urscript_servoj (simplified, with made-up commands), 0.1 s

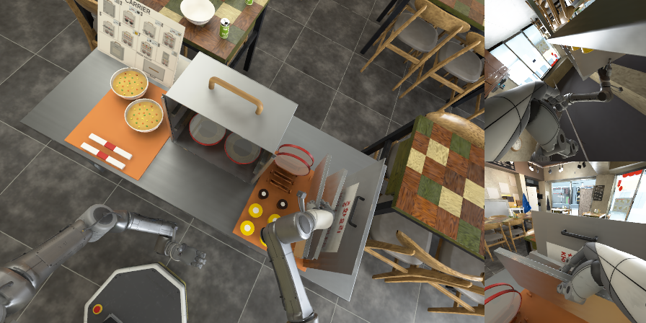R joints 69 47 -65 88 28 -85 132, 846 -268 260, 54 15 -83, 40 -91 10, 0, tips 17 39 133, 28 54 134, 5 53 132, -11 53 131. L joints 40 18 -94 55 -132 -94 11, 454 -23 75, 4 -7 100, -24 97 8, 69, tips 12 -8 134, 25 -94 135, 6 -94 135, -12 -94 131. Torso joints 749. Base. Camera 482 -32 1077, 36 7 -93, 59 -79 17
right: servoj([1.2044, 0.8240, -1.1391, 1.5320, 0.4969, -1.4908, 2.3042])
right: rq_move(255)
right: set_thumb([0.017, 0.039, 0.133])
right: set_index([0.028, 0.054, 0.134])
right: set_middle([0.005, 0.053, 0.132])
right: set_ring([-0.011, 0.053, 0.131])
left: servoj([0.7007, 0.3173, -1.6321, 0.9563, -2.3091, -1.6368, 0.1892])
left: rq_move(84)
left: set_thumb([0.012, -0.008, 0.134])
left: set_index([0.025, -0.094, 0.135])
left: set_middle([0.006, -0.094, 0.135])
left: set_ring([-0.012, -0.094, 0.131])
set_torso([0.749])
set_base([0.000, 0.000, 0.0000])

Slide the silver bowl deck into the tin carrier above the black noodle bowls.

right: servoj([1.1687, 0.9358, -1.1173, 1.7394, 0.5125, -1.5093, 2.2855])
right: set_thumb([0.020, 0.080, 0.112])
right: set_index([0.022, 0.043, 0.129])
right: set_middle([0.005, 0.047, 0.128])
right: set_ring([-0.011, 0.047, 0.128])
left: servoj([0.6997, 0.3161, -1.6322, 0.9541, -2.3097, -1.6381, 0.1895])
set_base([0.000, 0.000, -0.0001])
